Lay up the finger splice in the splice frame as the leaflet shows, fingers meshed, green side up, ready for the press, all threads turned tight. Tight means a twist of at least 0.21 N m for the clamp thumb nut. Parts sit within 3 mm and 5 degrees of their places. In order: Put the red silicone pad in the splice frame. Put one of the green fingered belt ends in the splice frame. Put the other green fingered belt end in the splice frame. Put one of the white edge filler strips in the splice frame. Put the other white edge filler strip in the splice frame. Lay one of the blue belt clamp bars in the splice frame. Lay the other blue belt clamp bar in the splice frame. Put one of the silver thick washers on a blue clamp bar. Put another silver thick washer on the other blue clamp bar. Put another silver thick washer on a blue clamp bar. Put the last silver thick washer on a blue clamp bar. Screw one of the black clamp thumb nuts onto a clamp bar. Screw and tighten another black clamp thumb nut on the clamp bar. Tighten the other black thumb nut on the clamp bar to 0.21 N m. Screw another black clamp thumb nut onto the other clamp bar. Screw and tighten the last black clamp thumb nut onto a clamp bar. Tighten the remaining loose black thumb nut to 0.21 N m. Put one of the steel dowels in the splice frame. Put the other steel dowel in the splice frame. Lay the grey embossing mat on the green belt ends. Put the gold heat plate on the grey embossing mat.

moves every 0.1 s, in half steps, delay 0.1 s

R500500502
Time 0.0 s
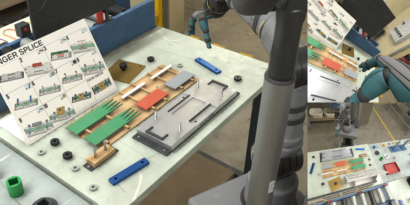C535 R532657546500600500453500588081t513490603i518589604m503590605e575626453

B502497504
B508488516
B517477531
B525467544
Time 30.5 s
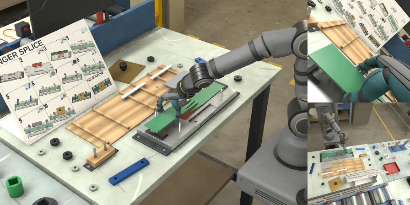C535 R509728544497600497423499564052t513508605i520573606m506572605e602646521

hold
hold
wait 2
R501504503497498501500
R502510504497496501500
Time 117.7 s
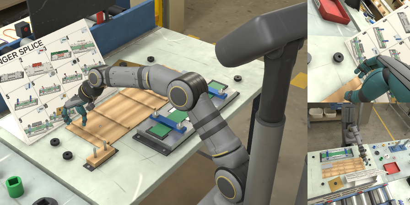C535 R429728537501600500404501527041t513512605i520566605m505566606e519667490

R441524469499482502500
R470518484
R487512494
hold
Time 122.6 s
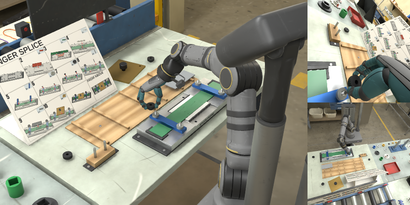C535 R495720549500600500400500500022t513522604i520556605m505556605e553652484

hold
hold
hold
R500500500
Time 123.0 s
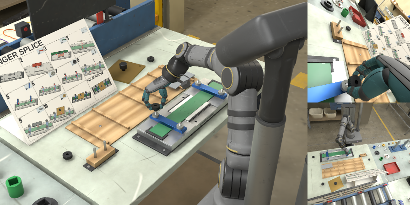C535 R498721550500600500400500500022t513522604i520556605m505556605e554652485

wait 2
R498502499t499511497
R499504497500502500500
R499508497
R499510497
R498512499
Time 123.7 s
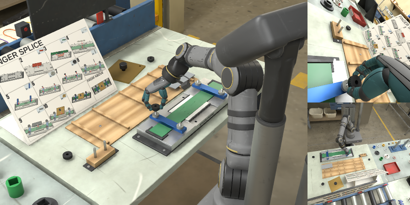C535 R498722550500600500400500500022t513522604i520556605m505556605e554652484

R500512500
R499512502
R499510502
R500508500
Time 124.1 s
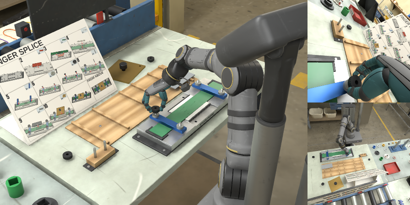C535 R498724550500600500400500501022t512522604i520556605m505556605e554652485

hold
hold
hold
R499500502500544500500
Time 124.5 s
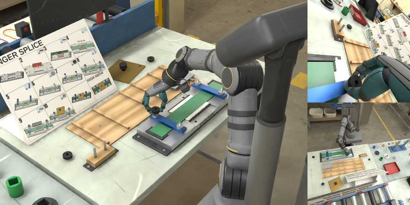C535 R498724549500600500400500501022t513522604i520556605m505556605e554652485

R499500502500588500500
R500500500500620500500
R500500500500628500500t500511498m501494499
R499498502502602501500t500505499i499499499m500497499
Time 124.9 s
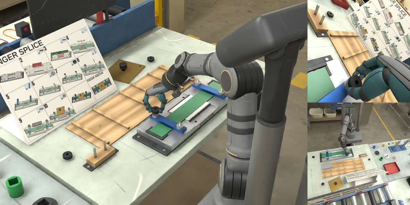C535 R498724549501600499414501551022t512522604i520555605m505557605e551648473

R497496505t501499500i500501500m500499500
R494496510502528501500t501498500i500501500m499500499
R489498514t501498500i500502500m500501500
R482498510500500500500t501499500i500503500m500503500
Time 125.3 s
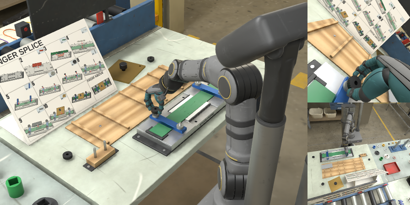C535 R497724550500600500430500572026t512518605i520557605m505557605e549647469

R474500501500494500500t500499499i500504500m500505500
R466500498500488500500t501498500i500506501m500507500
R461500502502486501500i500505501
R463500510502484501500t503503500i500504500
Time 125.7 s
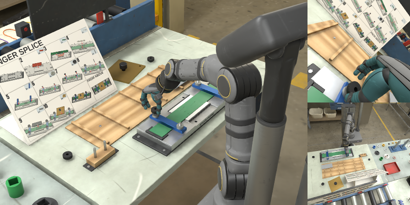C535 R493724551500600500428500569044t511507605i520563606m505564605e549647471

R469500521500484500500t502507500
R478500529500484500500t501510499
R489500533500484500500t498511499
R504500533500484500500t495510499
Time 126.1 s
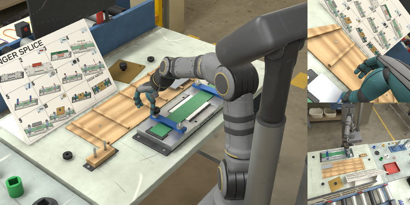C535 R489724553500600500423500564043t519509605i520565605m505565605e548649475

R517500529502484501500t492508499
R527500517500484500500t491503499
R534502506500484500500t492498500
R533502492500484500500t493494501
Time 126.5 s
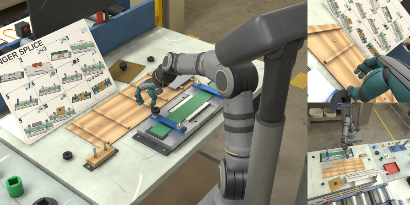C535 R491724557500600500418500558030t514523603i520565605m505565605e549650479

R530502481500484500500t495491501
R522502471500484500500t498489502
R510502464500484500500t502489502
R497502463500484500500t504490501
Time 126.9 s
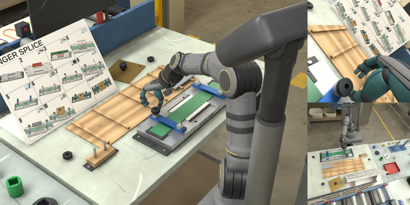C535 R496724554500600500414500551035t506517603i520565605m505565605e551649478

R486502466500484500500t506493501
R473500475498484499500t508496501
R467500485498484499500t508500501
R465500500500486500500t505503500
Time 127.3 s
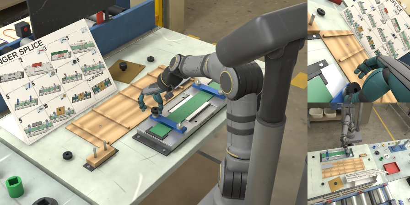C535 R493724549500600500410500543046t511507605i520565605m505565605e551648475

R466500510500486500500t504505500
R471500520500486500500t501507500
R481500528500484500500t498508500e505520543
R495500532500484500500t496509499e508518540
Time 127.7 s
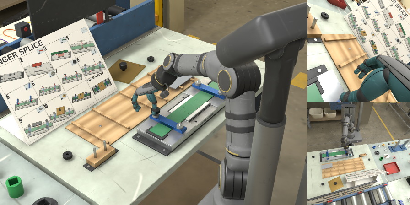C535 R488724551500600500406500535044t520508605i520565605m505565605e551651481

R511500532500484500500t494508499e512516535
R523500528502486501500t492505499e513512524
R532502517502486501500t490499500
R536502506500484500500t489495501
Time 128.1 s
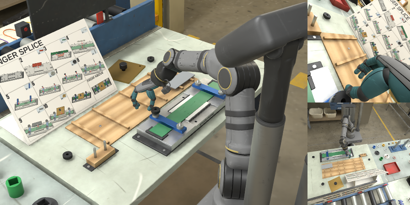C535 R489724554500600500404500528029t517524603i520565605m505565605e552653485

R537502492500484500500t491490501
R533502480500484500500t495487502
R523502470500486500500t499486502
R511502467500486500500t503488501
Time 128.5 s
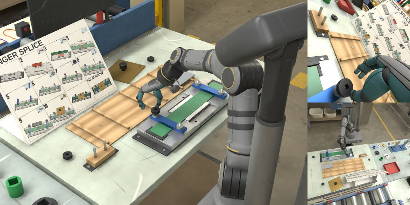C535 R494724553500600501402500521035t505518603i520565605m505565605e554653485

R498502464498486499500t506491501
R485500470498484499500t508496501
R474500477500484500500t506499500
R468500488500484500500t505502500
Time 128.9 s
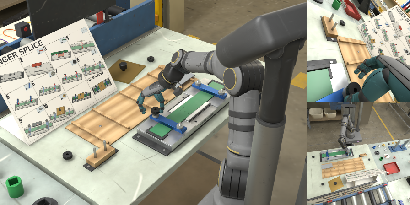C535 R494724548500600500401500513047t511506605i520565605m505565605e554651482

R466500498500486500500t503505500
R468500511500486500500t501508500
R473500521500486500500t499510500
R484500530500488500500t496512500
